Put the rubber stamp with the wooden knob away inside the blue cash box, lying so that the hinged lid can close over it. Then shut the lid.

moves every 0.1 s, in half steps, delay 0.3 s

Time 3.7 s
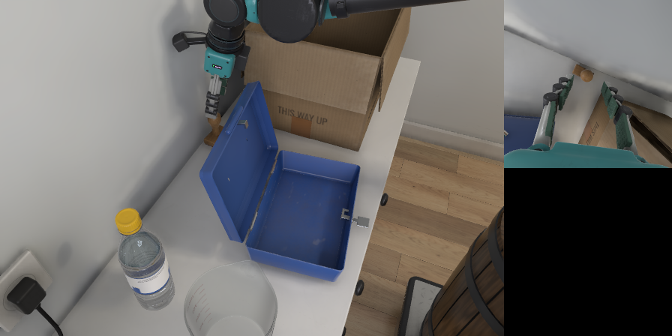C546 R482629423482596523524482595058

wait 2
R501500499
R500508500
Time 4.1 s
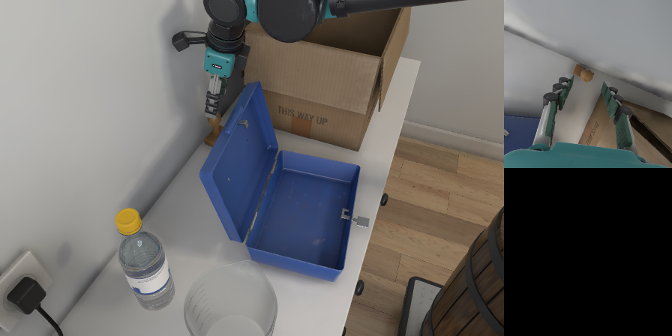C546 R482629423482596523524482595058

R499520501
R496534504
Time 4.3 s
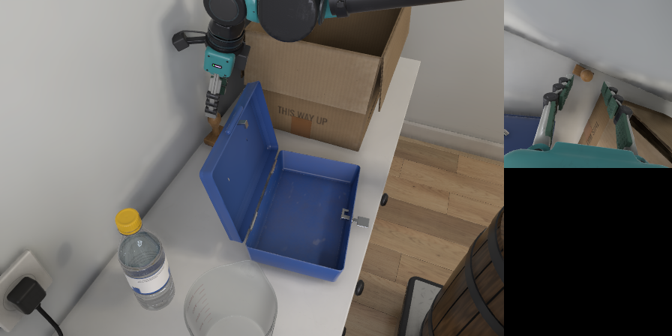C546 R482629423482596523524482595058

R494542506
R496540507
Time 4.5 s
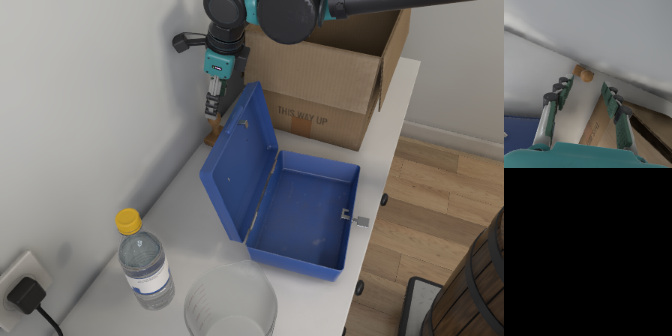C546 R482630423482596523524482595058

R496534507
R497524506
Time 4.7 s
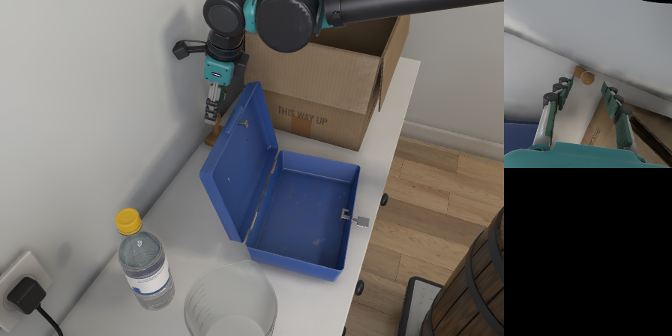C546 R481635424482596523524482595058

R497514503
R500504500
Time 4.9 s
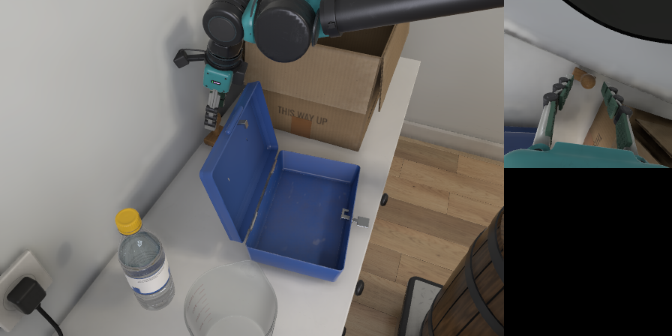C546 R480639425482596523524482595058

R501500499
R501498499500500500460
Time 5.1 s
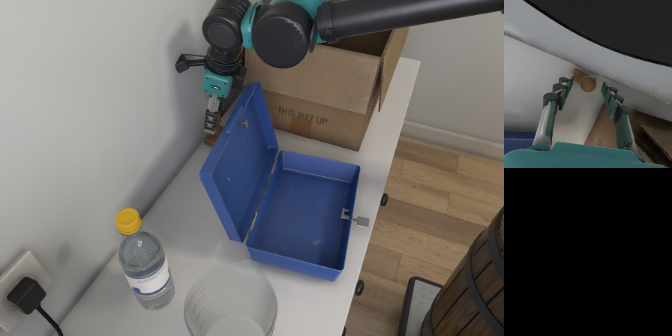C546 R480642425482596523524482595058

R501496499500500500460
R501496499500500500460
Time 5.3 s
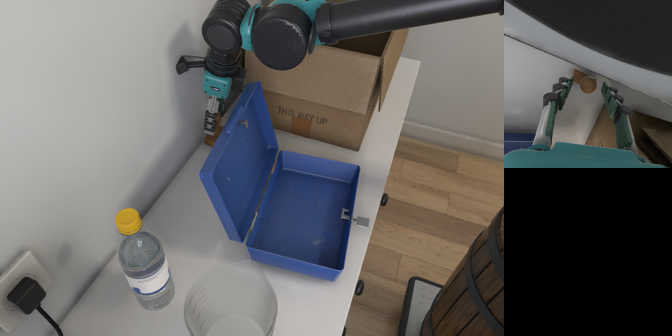C546 R480642425482596523524482595058

hold
hold
R501496499500500500460
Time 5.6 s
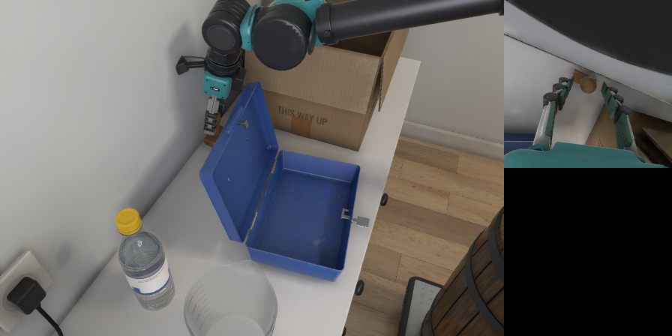C546 R480642425482596523524482595058

R501496499500500500460
R501498499500500500470
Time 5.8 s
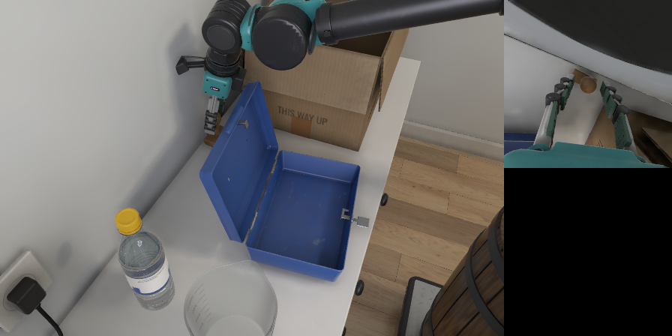C546 R480642425482596523524482595048

hold
hold
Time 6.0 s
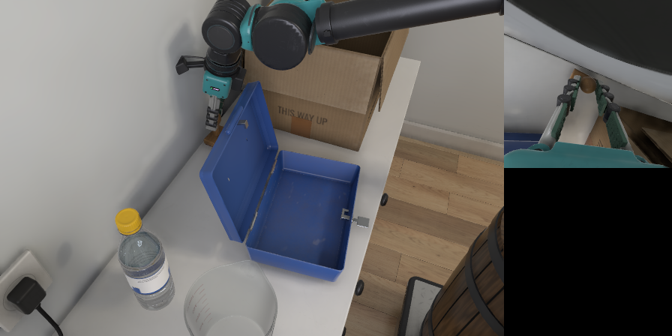C546 R480642425482596523524482595030

R501482499500502500500
R504462499500504500500
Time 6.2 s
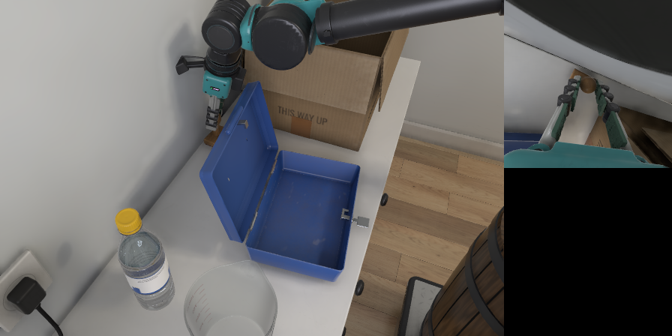C546 R480642425482596523524482595029

R510436493496508499500
R520418486489514497500
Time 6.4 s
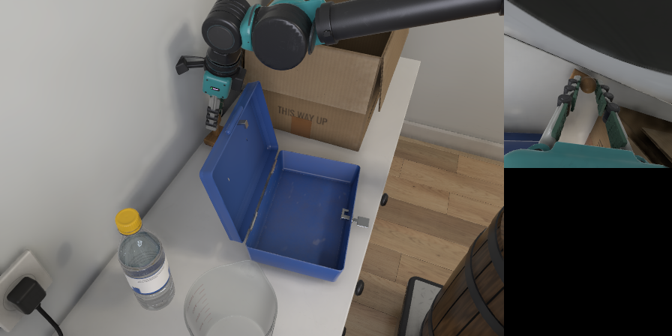C546 R480642425482596523524482595029

R527404481486522497500
R531398483489530497500
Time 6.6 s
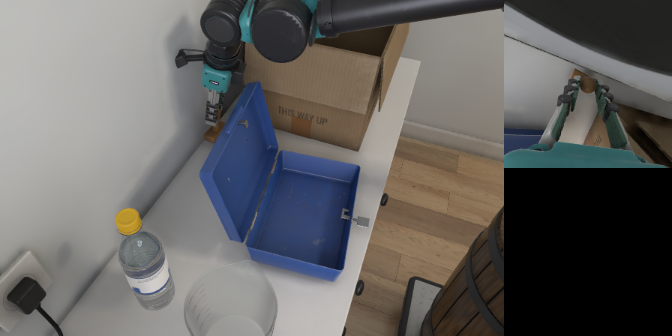C546 R480637425483596523526482595029

R537398483493538499500
R541404484499546499500
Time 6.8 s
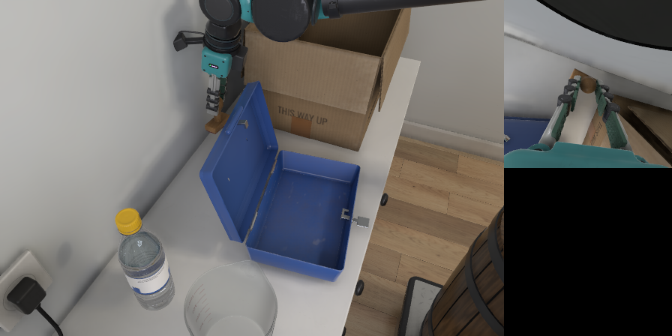C546 R482628423486597519531487594029

R554414485504550496500
R566426486508552494500
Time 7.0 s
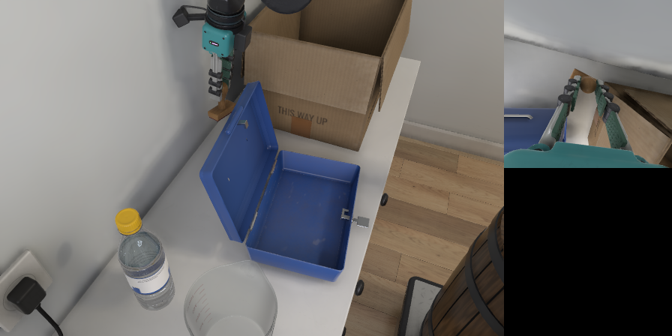C546 R486617422489598517543490590029

R582442482510552493500
R594458475511550491500
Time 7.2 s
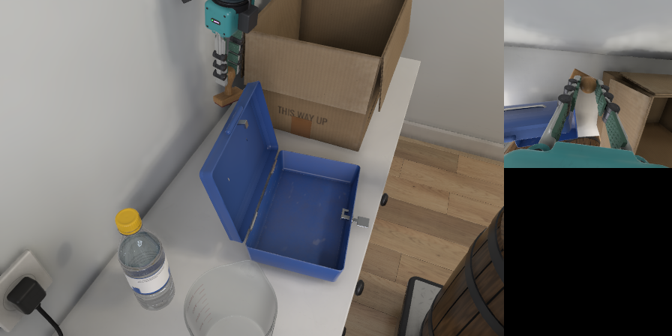C546 R490608420492598518558489581029

R597480463511544491500
R593500448510538490500
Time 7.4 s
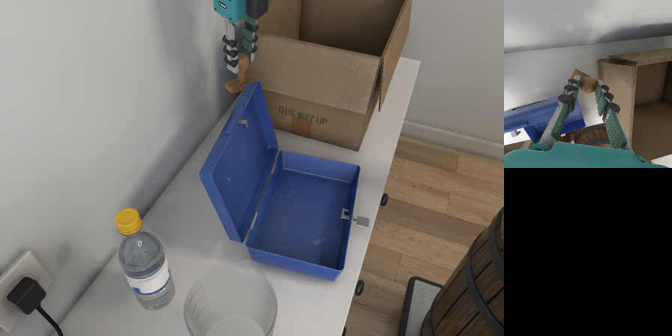C546 R498600419498598522572486568029

R575522431507528493500
R558536420504522496500
